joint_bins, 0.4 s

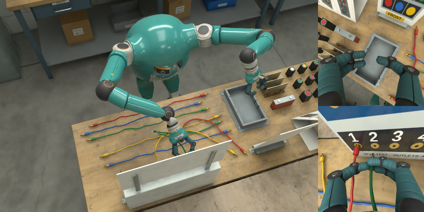R joints 134 59 -106 103 -127 46 1, 682 -78 972, 76 21 -61, 16 -98 -13, 2, tips 0 -12 130, 12 1 127, -12 14 132. L joints 113 85 -50 110 -96 115 -20, 510 345 1093, 35 31 -89, 42 -89 -15, 22, tips 0 20 130, 12 -19 131, -12 -19 131. Torso joints 386. Base. Camera 1146 -378 2390, -47 16 -87, 31 95 0

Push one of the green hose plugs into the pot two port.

123 123 131 125 110 136 142 0 128 128 128 128 128 128 128 128 128 128 128 128 128 128 128 128 45 128 128 128 128 128 128 128 128 128 128 128 128 128
